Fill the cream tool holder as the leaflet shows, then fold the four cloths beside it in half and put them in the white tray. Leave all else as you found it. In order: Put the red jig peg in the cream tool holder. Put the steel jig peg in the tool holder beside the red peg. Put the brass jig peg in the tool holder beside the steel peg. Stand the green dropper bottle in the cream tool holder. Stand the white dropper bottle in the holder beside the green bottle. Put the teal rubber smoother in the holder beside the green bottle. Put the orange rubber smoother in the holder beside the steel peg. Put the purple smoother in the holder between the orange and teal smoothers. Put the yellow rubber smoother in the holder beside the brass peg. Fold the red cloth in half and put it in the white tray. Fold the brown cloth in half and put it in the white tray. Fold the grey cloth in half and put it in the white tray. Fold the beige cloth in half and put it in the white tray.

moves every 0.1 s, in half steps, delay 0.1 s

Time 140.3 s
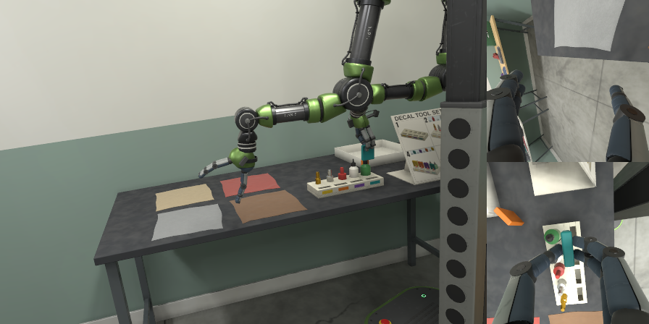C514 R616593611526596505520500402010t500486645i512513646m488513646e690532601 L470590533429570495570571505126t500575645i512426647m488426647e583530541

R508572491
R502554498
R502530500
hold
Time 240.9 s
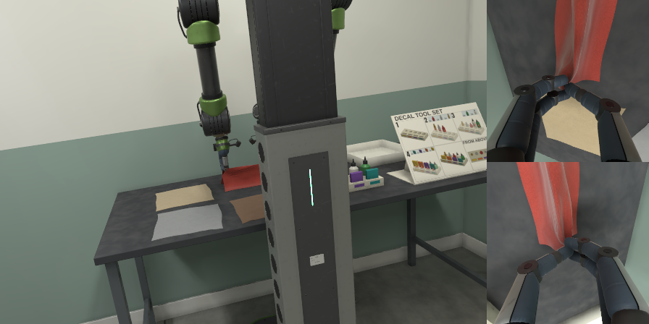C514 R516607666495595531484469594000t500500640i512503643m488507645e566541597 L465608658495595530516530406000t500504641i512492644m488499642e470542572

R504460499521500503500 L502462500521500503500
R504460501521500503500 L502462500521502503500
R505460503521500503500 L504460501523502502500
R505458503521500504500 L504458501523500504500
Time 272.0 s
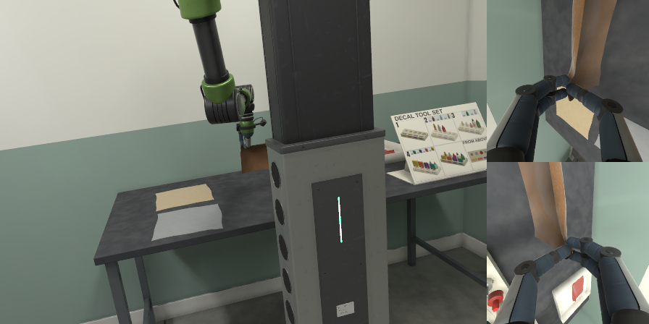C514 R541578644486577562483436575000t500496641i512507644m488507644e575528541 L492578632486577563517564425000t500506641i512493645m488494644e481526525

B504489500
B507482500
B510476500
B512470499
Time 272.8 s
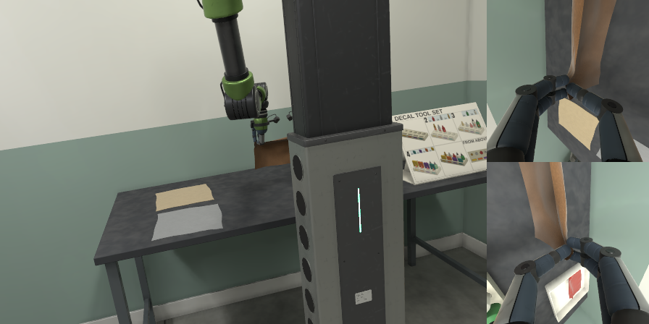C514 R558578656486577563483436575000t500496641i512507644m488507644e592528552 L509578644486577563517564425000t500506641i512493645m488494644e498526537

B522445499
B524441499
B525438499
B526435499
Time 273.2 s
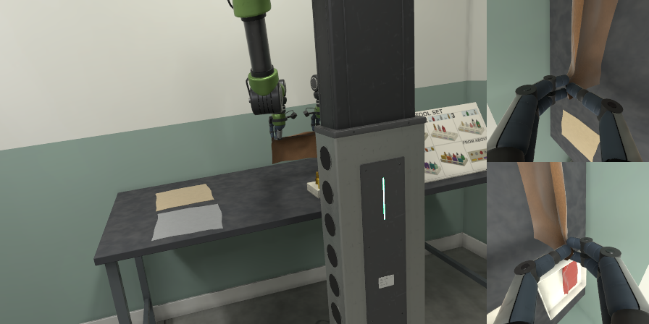C514 R579578670487577563483436575000t500496641i512507644m488507644e613528566 L530578658487577563516564425000t500506641i512493645m488494644e519526551

B527433499
B527432499
B528432499
B527432499
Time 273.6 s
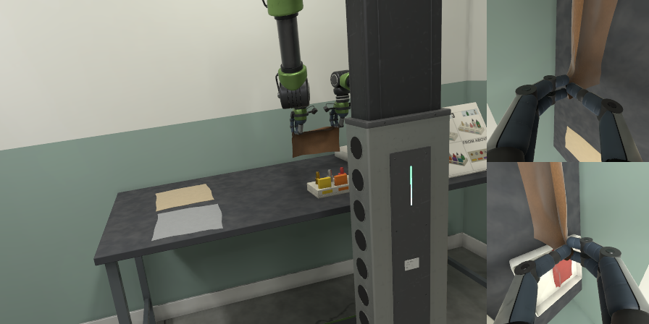C514 R605578687487577563484436575000t500496641i512507644m488507644e638528584 L556578676487577563516564425000t500506641i512493645m488494644e544526569

B527433499
B526434499
B526436499
B525439499
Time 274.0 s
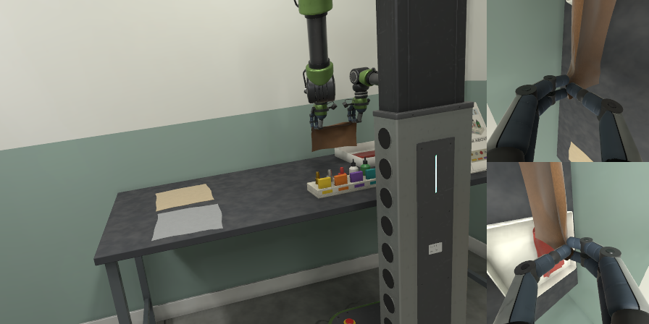C514 R632578705487577563484436575000t500496641i512507644m488507644e664528601 L582578694487577563516564425000t500506641i512493645m488494644e570526586

B524442499
B522446499
B520450499
B518455500
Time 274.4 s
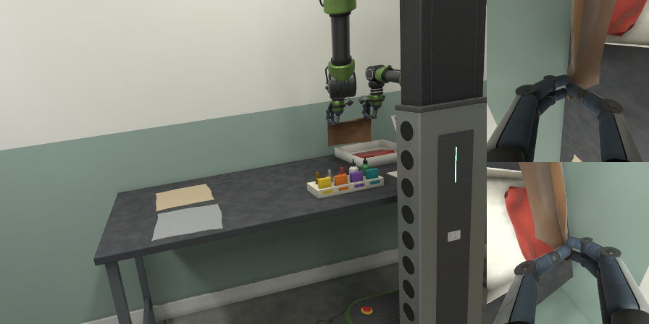C514 R655579720487577563484436575000t500496641i512507644m488507644e687528616 L605578709487577563516564425000t500506641i512493645m488494644e593526602

B516461500
B513467499
B511472499
B508478500
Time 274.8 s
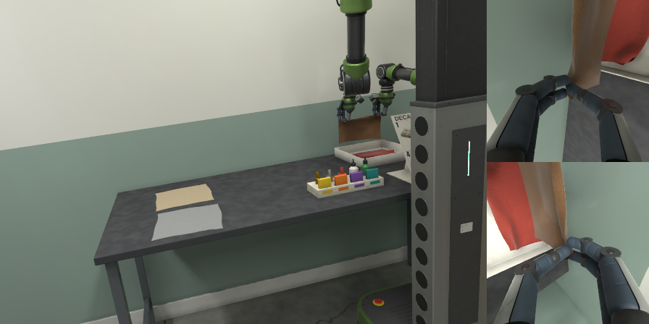C514 R671579730487577563484436575000t500496641i512507644m488507644e702528626 L621578720487577563515564425000t500506641i512493645m488494644e608526612

B506485500
B503492500
hold
hold
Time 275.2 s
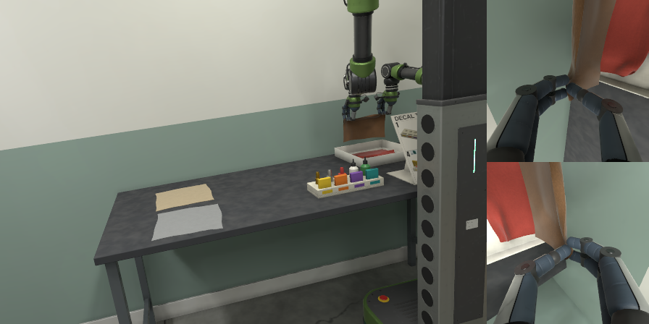C514 R677579735487577563484436575000t500496641i512507644m488507644e709528630 L627578724487577563515564425000t500506641i512493645m488494644e614526616

hold
hold
hold
hold
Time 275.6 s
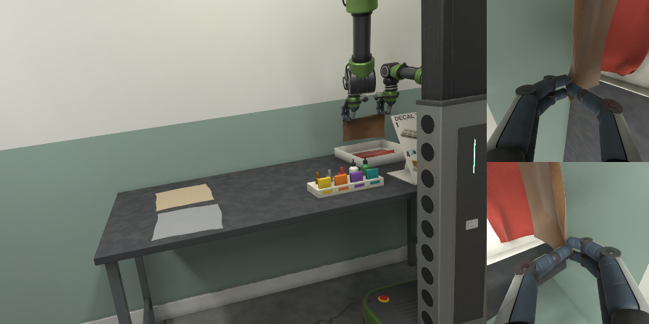C514 R676578734487577563484436575000t500496641i512507644m488507644e709528630 L626578723487577563516564425000t500506641i512493645m488494644e614526616

R503506504 L503506504
R501514506 L501514506
R500524512498500500500 L500524512498500500500
R501530516 L499530516i500515493
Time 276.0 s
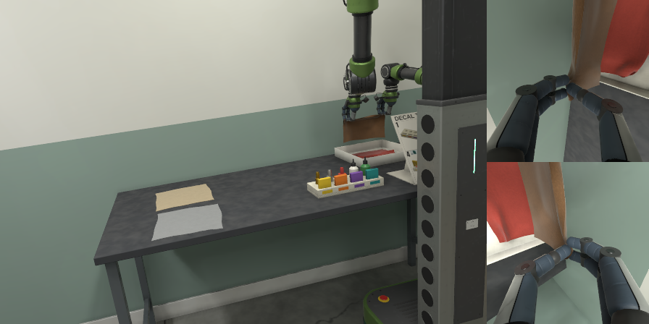C514 R677579735487577563484436575000t500496641i512507644m488507644e709528631 L627579724487576563516564425000t500506641i512494644m488494644e615525617

R502536522498498500500 L500536520496498499500
R504538524498498498500 L502540522
R504542524 L502542522t500484491
R504542524498500498500 L502542522498498500500
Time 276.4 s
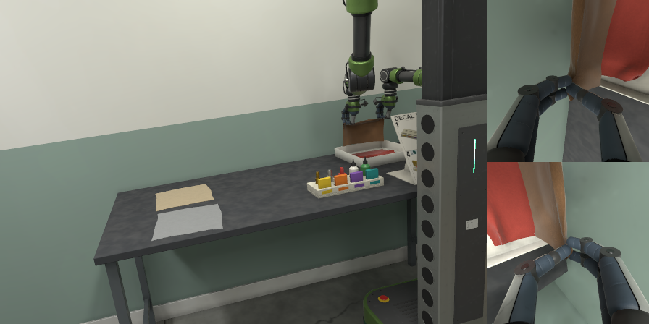C514 R677586739487578561484437576000t500496641i512507644m488507644e708527635 L627586728487578561516563424000t500506641i512497643m488494644e615523622

R503544520496500501500 L501544518496498501500
R502544514 L500544512
R504544499496500499500 L502546498496500499500
R504542487496500499500 L501544486496500499500
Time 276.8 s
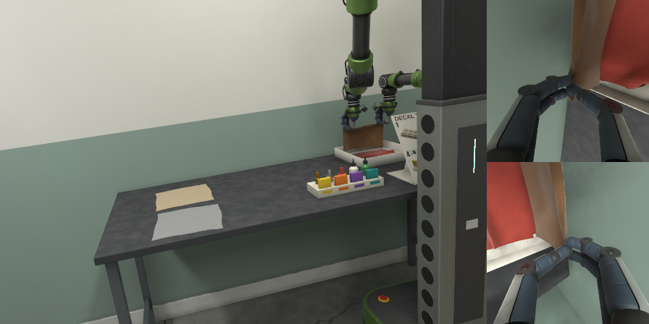C514 R677594743486579560483439577000t500496641i512507644m488507644e706525641 L628593732486579560517561423000t500506641i512497643m488494644e617520628

R506538475496500499500 L503540473494500499500
R508536466496500499500 L506534464494500499500m500515493
R509534462493500497500 L507532460494500499500
R509532460 L507532458494500499500
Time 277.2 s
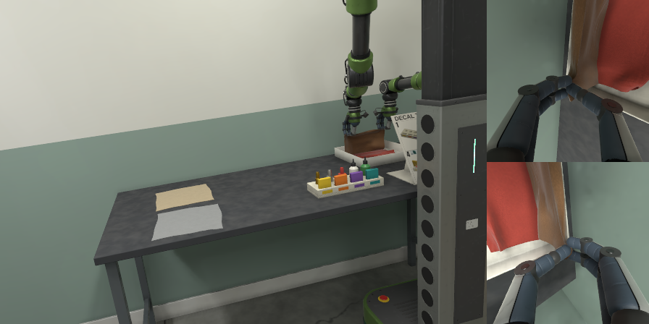C514 R678601740487581558483441579000t500496641i512507644m488507644e707525640 L629601729487581557518559421000t500506641i512497643m488494644e617520629

R509532460493500497500 L507534460494500499500
R509534460494500499500 L505534460493500497500
R507532462494500499500 L505534460493500497500
R507534462494500499500 L505534460494500499500
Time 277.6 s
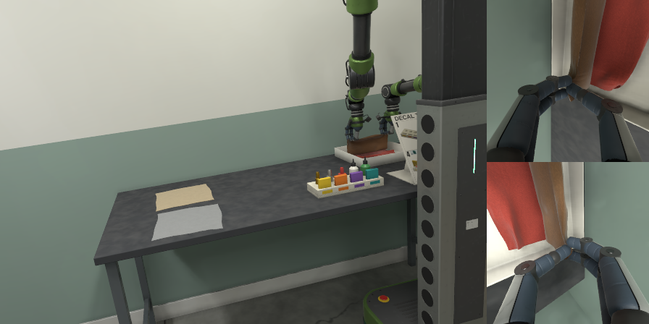C514 R679607733488583555482444581000t500496641i512507644m488507644e707526637 L630607722487583554518556419000t500506641i512497643m488494644e617521626

R509534460493500497500 L507534460494500499500
R509534460493500497500 L507534460494500499500
R509532460493500497500 L507534458494500499500
R509532462494500499500 L507534460494502499500
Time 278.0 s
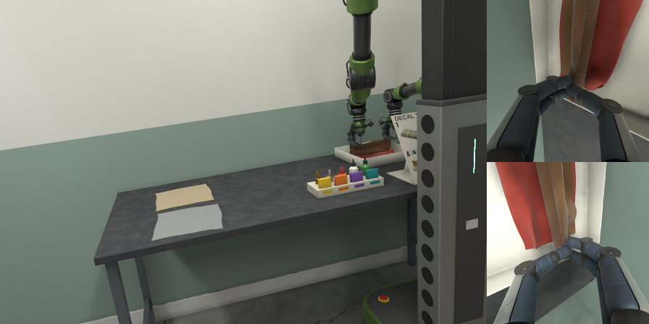C514 R681613727489585551482448583000t500496641i512507644m488507644e708527635 L631613716488585551519553417000t500506641i512497643m488494644e617522624

R509534460494500499500 L507534460494502499500
R509534460494500499500 L507534460494500499500
R509532460 L507532458494500499500
R509528460496500499500 L506530456494500499500
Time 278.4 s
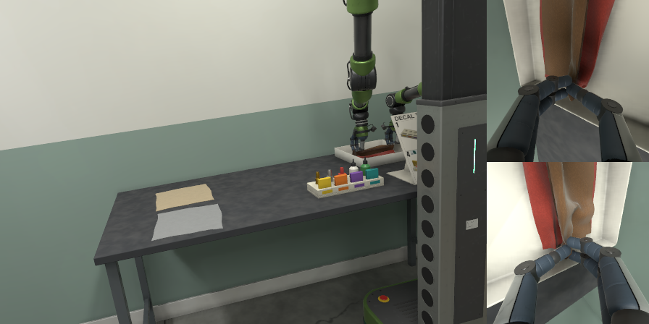C514 R682619720489587548482451585000t500496641i512507644m488507644e709528632 L633619710489587548519549415000t500506641i512497643m488494644e617523622

R509524460 L507524458496500499500
R509518462498500498500 L507520460
R507512468 L504512467
R506506475 L503508473
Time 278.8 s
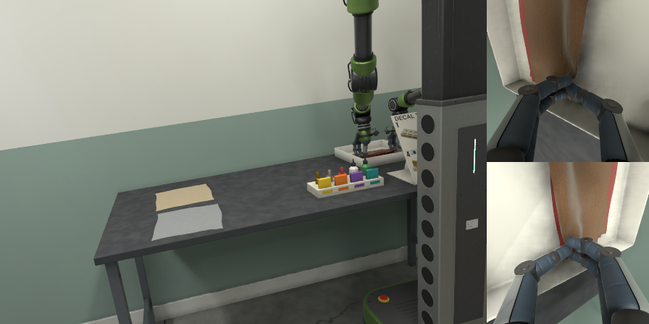C514 R684624714490588546481453586000t500496641i512507644m488507644e710529629 L634623703489588546519547414000t500506641i512497643m488494644e617524619

L501504484
hold
R502500498
hold
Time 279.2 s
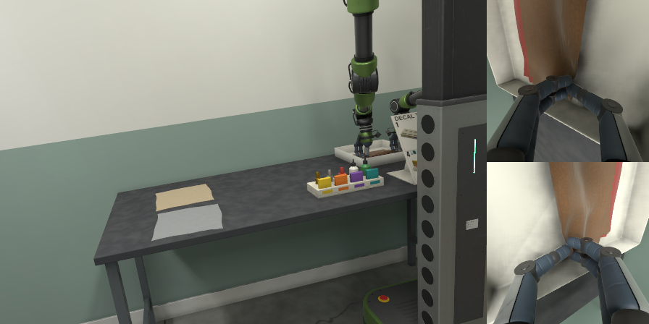C514 R684625711490588546481453586000t500496641i512507644m488507644e710529626 L635625700490588546519547414000t500506641i512497643m488494644e617525617

hold
hold
Lt500484492i500511494
Rt500509496i500491496m500491496 Lt500490496i500506497m500509496
Rt500497502i500501500m500501500 Lt500501501i500496501m500499500
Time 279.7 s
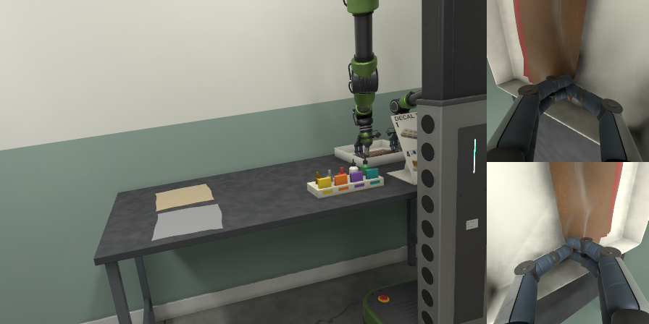C514 R684625711490588546481453586000t500496641i512507644m488507644e710529626 L635625700490588546519547414000t500506641i512497643m488494644e617525616

Rt500489504i500507502m500507502 Lt500509504i500489503m500493502
Rt500487505i500508502m500508502 Lt500511504i500488503m500492502
Ri500507502m500507502 Lm500492502
Rt500496501i500503501 Lt500504501i500496501m500496501
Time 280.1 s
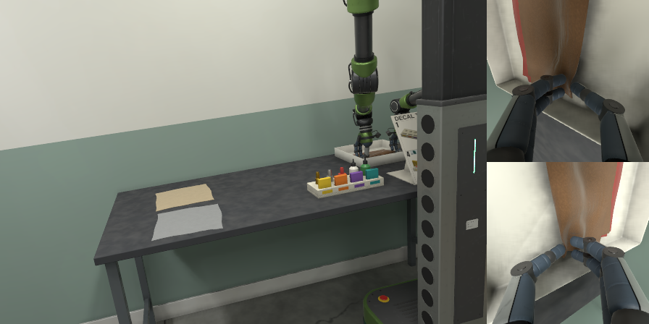C514 R685625711490588546481453586010t500486645i512513646m488513646e710529626 L635625700489588546519547414010t500514645i512487646m488487646e617525616

Rm500501500 Lm500499500
Rt500496500i500504500m500504500 Lt500504500i500496500m500496500
R499498496 L499498496
R499498494i500504500m500504500 L501498494
R501498492t500495500i500506500m500506500 Lt500505500i500495500m500495500
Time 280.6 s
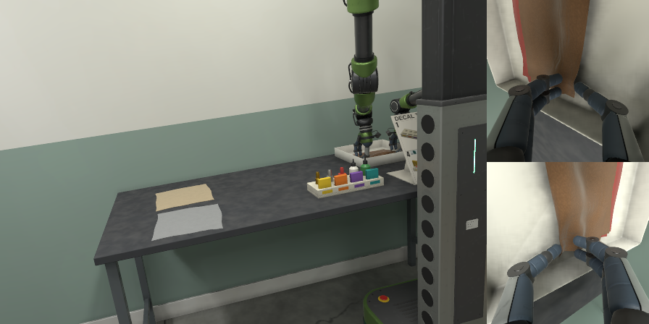C514 R685625711490588546481453586019t500481646i512517647m488517647e711529626 L635625700489588546519547414020t500519646i512483647m488482647e617525616

L501498494
R501498494
Li500498500m500498500
hold
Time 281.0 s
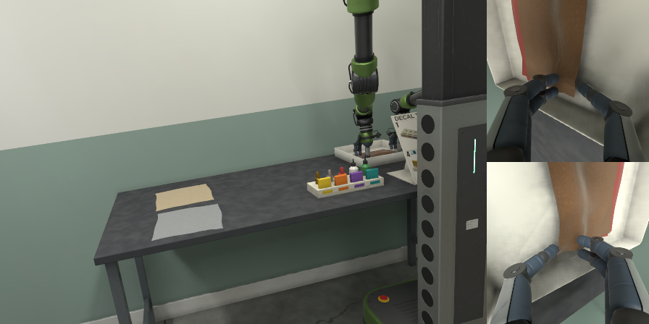C514 R685625710490588546481453586029t500476646i512523647m488523647e711529625 L635625699489588546519547414029t500524646i512478647m488478647e617526615

hold
R500484498t500499500 L499484496t500501500i500499500m500499500
R500466498502498500500t500498500i500502500m500502500 L499466496502500500500t500502500i500498500m500498500
R497446496 L495446493
R492432491504500501500i500502500 L490434490504500501500i500498500m500498500
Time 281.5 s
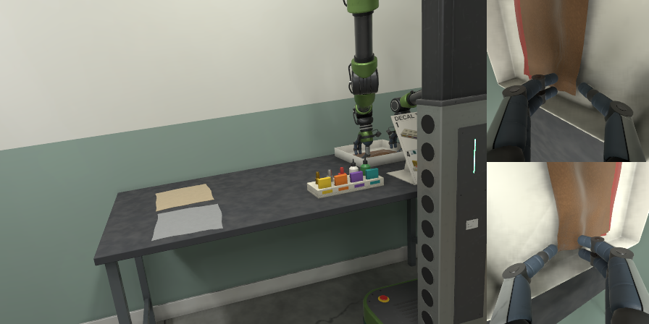C514 R685623710490588546481453586031t500475646i512523647m488524647e711530624 L635622699490588546519547414031t500525646i512476647m488476647e616526614

R480428481506500501500 L476428482506502501500
R465428472506500501500t500499500i500501500m500501500 L463428472508502501500t500501500
R453432464506500501500 L451432462508500501500
R446436459507500503500i500501500m500501500 L444436459509500503500i500499500m500499500
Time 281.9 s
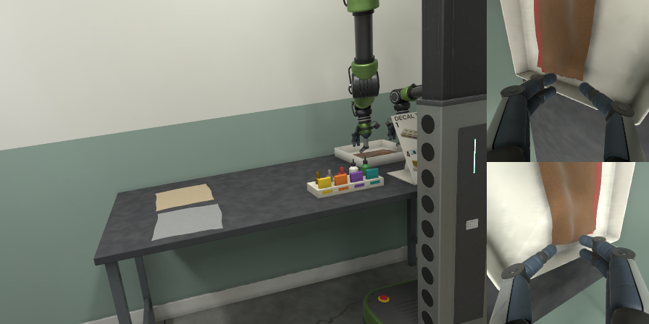C514 R682611708489587549481450585034t500474646i512525647m488525647e713531617 L632611696490587549519550415034t500526646i512475647m488475647e613529604

R444438457509500503500 L442440458509500503500
R443440455509500503500t500499500m500501500 L442440460507500503500t500501500
R444440457509500503500 L444440457507500503500
R446440457507500503500 L444440459507500503500
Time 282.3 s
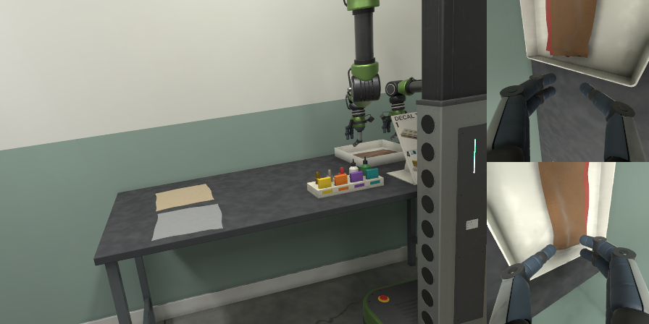C514 R672600701489584552481446582036t500473646i512526647m488526647e715531610 L622600690489584553518554418036t500527646i512474647m488474647e609531591

R448444460507500503500 L448446460509500503500
R455450463506500501500i500501500 L455452465i500499500m500499500
R465462472504500501500 L465462472504500501500
R474472480504500501500 L474470480504500501500
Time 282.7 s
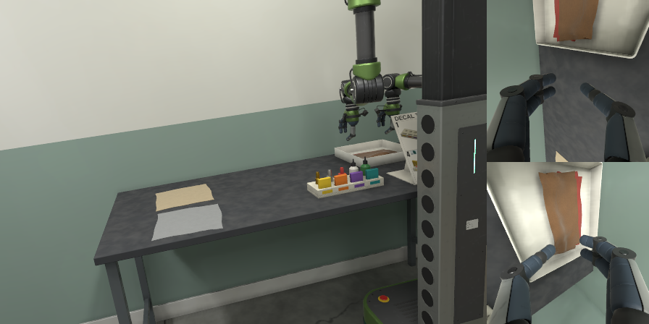C514 R663590694488582556482443580037t500472646i512526647m488526647e717531607 L613590683489582556517557420037t500528646i512474647m488474647e608531580

R486484488 L486482488
hold
hold
hold
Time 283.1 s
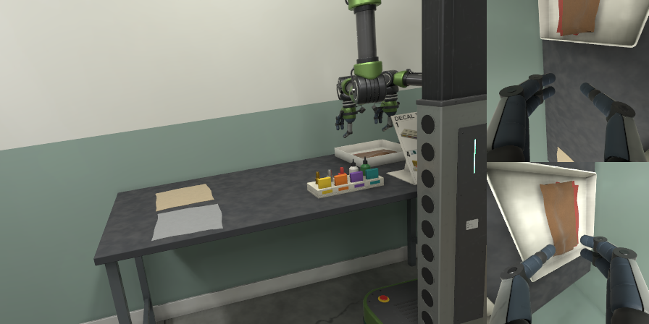C514 R660586692488581558483441579037t500472646i512527647m488527647e718531606 L609586681488581558517559421037t500528646i512473647m488473647e608531576

hold
hold
B500501500
B499505500
B497510500
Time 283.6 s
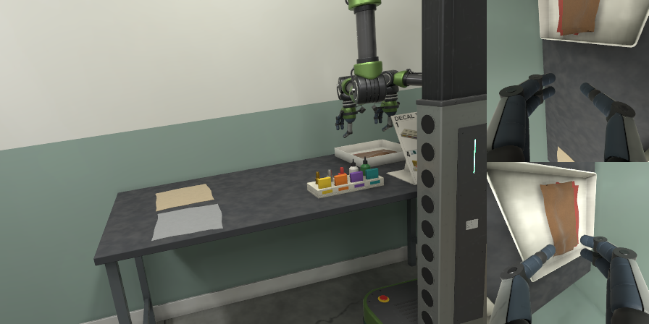C514 R660586691487581557483441579037t500472646i512527647m488527647e718531606 L609586681488581558517559421037t500528646i512473647m488473647e608531576

B496514500
B494519500
B493524500
B492529500
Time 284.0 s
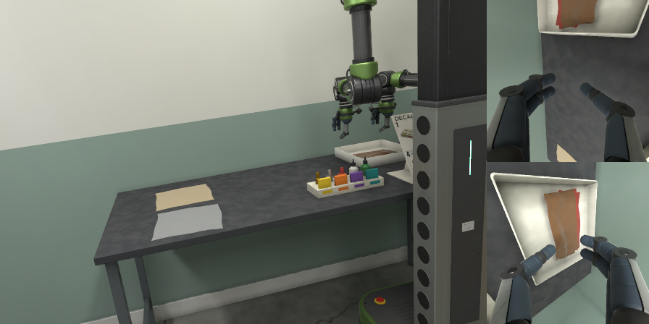C514 R654587688487581557483441579037t500472646i512527647m488527647e713531603 L603586677488581557517559421037t500528646i512473647m488473647e602531573

B491533500
B489538500
B488542500
B487546500
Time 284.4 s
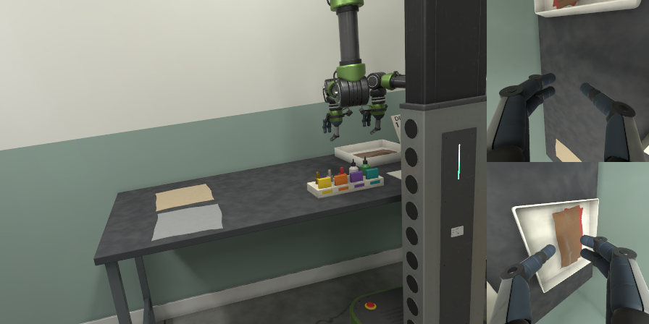C514 R640587681487581557483441579037t500472646i512527647m488527647e700531597 L590586670488581557517559421037t500528646i512473647m488473647e590531567

B486549501
B485552501
B485556500
L498500498 B484559500
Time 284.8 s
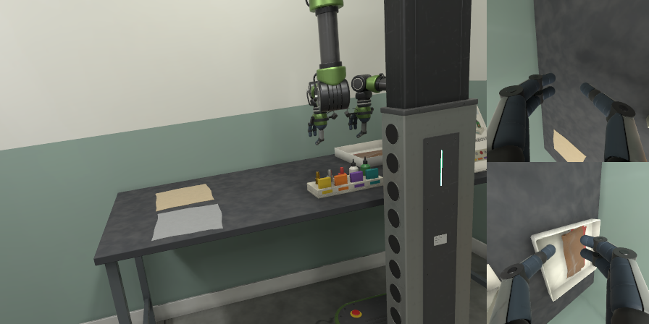C514 R620586670487581557482441579037t500472646i512527647m488527647e681531587 L570586660488581558517559421037t500528646i512473647m488473647e571531556

B483562500
B482564500
B481566500
B481568501
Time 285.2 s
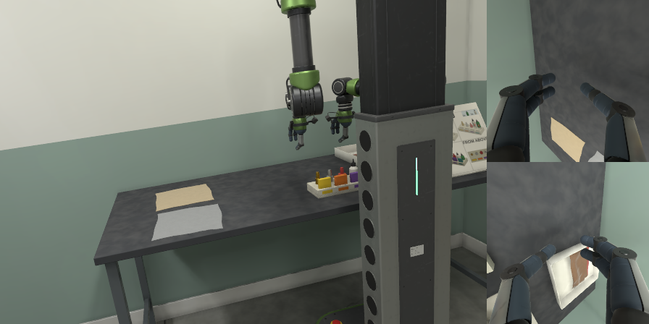C514 R595586658487581557483441579037t500472646i512527647m488527647e657531574 L545587647488581557517559421037t500528646i512473647m488473647e546531544

B480570501
B480571500
B480571500
B480571500
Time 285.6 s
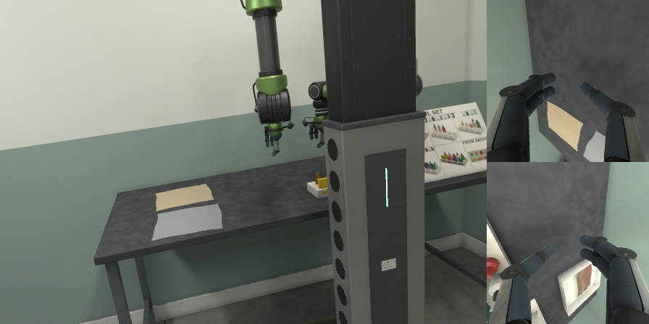C514 R567586643487581557482441579037t500472646i512527647m488527647e629531560 L517586632488581558517559421037t500528646i512473647m488473647e519531530

B480571500
B480571500
B480571501
B480570501
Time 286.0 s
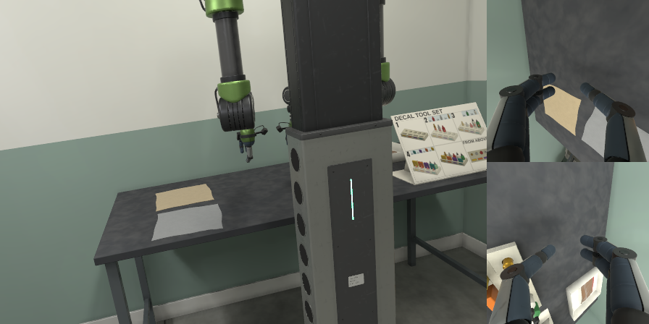C514 R539586628487581557482441579037t500472646i512527647m488527647e601531545 L489587617488581558517559421037t500528646i512473647m488473647e491531515

B481568500
B482566500
B482565500
B482563500
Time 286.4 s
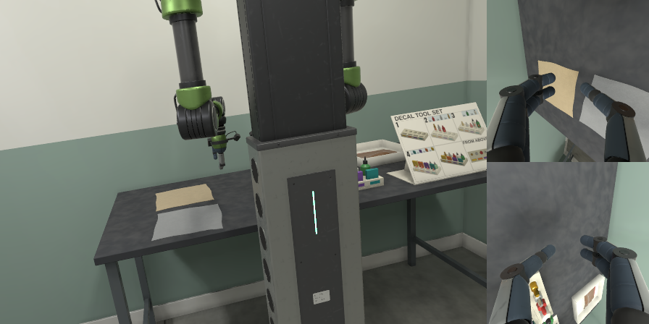C514 R512586614487581558482441579037t500472646i512527647m488527647e574531531 L462587603488581558517559421037t500528646i512473647m488473647e464531501

B483560500
B484556501
B485553501
L504498499 B486550500
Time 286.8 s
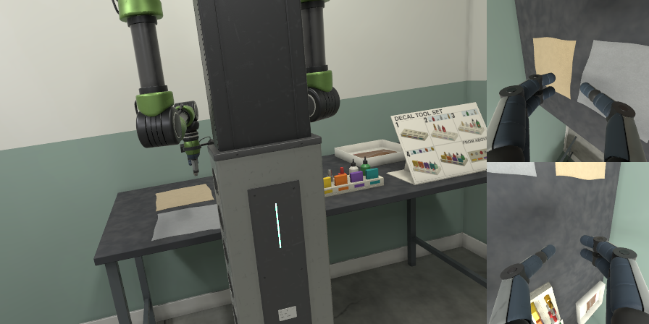C514 R489586602487581557482441579037t500472646i512527647m488527647e550531518 L438587591488581558518559421037t500528646i512473647m488473647e440531488

B487547500
B488543500
B489538500
B491534500
